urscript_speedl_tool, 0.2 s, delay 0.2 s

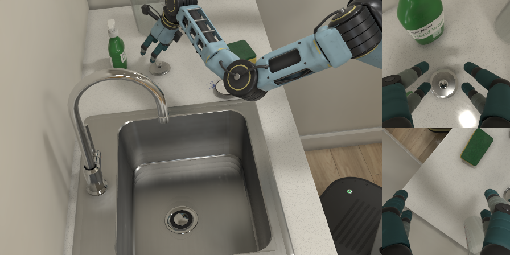R 70 794 1467, 0 100 0, -65 0 -76, 112, tips 19 -66 131, 19 66 131, -19 66 131, -19 -66 131. L -183 944 1309, -45 86 25, 50 1 87, 51, tips 19 34 131, 19 -33 131, -19 -33 131, -19 33 131. Camera 1913, -5 70 71, 100 8 0

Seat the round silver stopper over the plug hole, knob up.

speedl(in_tool([0.000, 0.000, 0.000, 0.00, 0.00, 0.00]), a=5) # right
rq_move(0) # right
set_thumb([0.000, 0.000, 0.000]) # right
set_index([0.000, 0.000, 0.000]) # right
set_middle([0.000, 0.000, 0.000]) # right
set_ring([0.000, 0.000, 0.000]) # right
speedl(in_tool([-0.041, -0.012, 0.068, 0.00, 0.00, 0.00]), a=5) # left
rq_move(176) # left
set_thumb([0.000, -0.017, 0.000]) # left
set_index([0.000, 0.019, 0.000]) # left
set_middle([0.000, 0.019, 0.000]) # left
set_ring([0.000, -0.019, 0.000]) # left
